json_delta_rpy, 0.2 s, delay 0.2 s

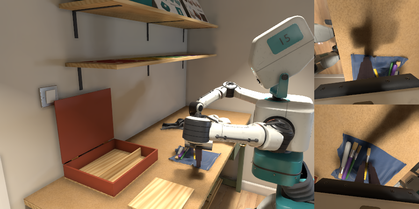R 449 -9 16, -4 8 -100, -91 -41 0, 12. L 381 104 16, 6 -27 -96, 98 22 0, 0. Base. Camera 30 1109 596, 49 -83 -25, -86 -51 -1

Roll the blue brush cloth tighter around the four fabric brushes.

{"right": {"position": {"x": 2.8, "y": -5.7, "z": 2.6}, "grip": 0.07}}
